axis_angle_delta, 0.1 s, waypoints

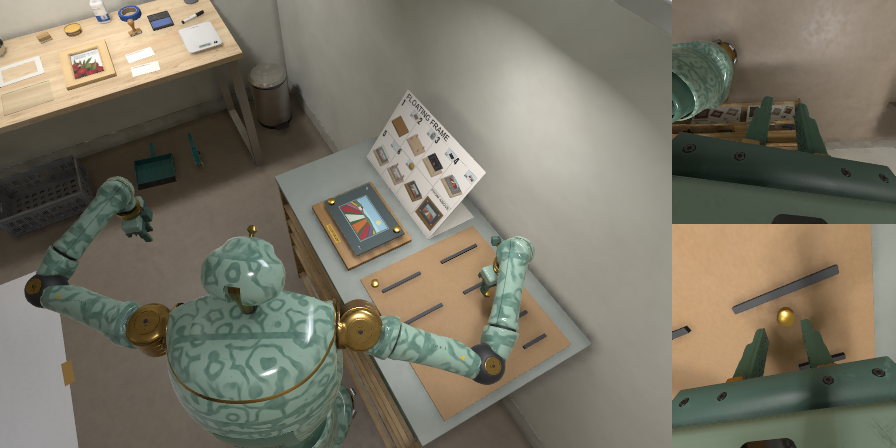R 269 -648 59, -1 1 -100, 30 -95 -1, 40. L 451 394 125, 1 -1 -100, 98 18 1, 28. Base. Camera -233 -202 1201, 55 1 -84, -2 -100 -2

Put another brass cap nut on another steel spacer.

right position: 0.3 -0.2 -2.5; rotation: 0.72 0.02 -0.69 0.3
left position: 0.1 0.0 -0.1
base: 0.0 0.0 0.0
